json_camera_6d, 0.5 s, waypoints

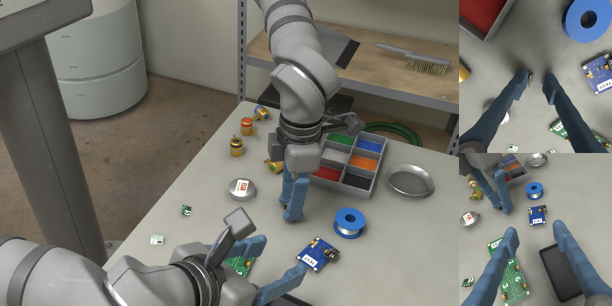R 61 147 629, 60 1 80, 71 45 -54, 54. L 108 90 808, 1 76 65, 9 65 -76, 24. Camera 613, -1 -76 -65
{"right": {"position": [0.061, 0.147, 0.629], "rotation": [0.363, -0.893, -0.264, 0.711, 0.449, -0.542], "gripper": 0.054}, "left": {"position": [0.108, 0.090, 0.808], "rotation": [0.996, -0.068, 0.064, 0.093, 0.645, -0.758], "gripper": 0.024}}

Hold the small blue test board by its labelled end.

{"right": {"position": [0.061, 0.147, 0.629], "rotation": [0.363, -0.894, -0.265, 0.711, 0.449, -0.542], "gripper": 0.054}, "left": {"position": [0.110, 0.095, 0.799], "rotation": [0.996, -0.070, 0.063, 0.094, 0.644, -0.760], "gripper": 0.024}}
